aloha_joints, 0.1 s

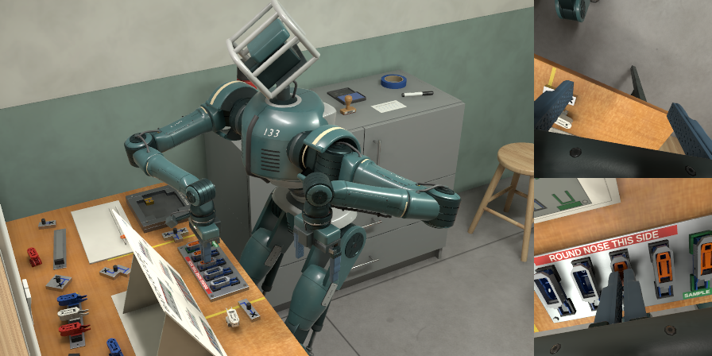R joints 81 8 -92 103 -99 89 107, 350 46 848, 0 0 -100, -21 -98 0, 5. L joints 102 102 -84 135 -79 105 -146, 255 390 977, 0 0 -100, 0 100 0, 110. Torso joints 338. Base. Camera 1107 1306 1942, -53 -68 -50, -78 62 -2
[1.785, 1.781, -1.459, 2.357, -1.371, 1.828, -2.543, 1.00, 1.416, 0.145, -1.599, 1.800, -1.735, 1.559, 1.872, 0.04, 0.338, 0.000, 0.000, 0.000]

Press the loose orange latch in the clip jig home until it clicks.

[1.784, 1.781, -1.460, 2.356, -1.372, 1.827, -2.543, 1.00, 1.406, 0.145, -1.609, 1.794, -1.747, 1.550, 1.869, 0.07, 0.338, 0.000, 0.000, 0.000]
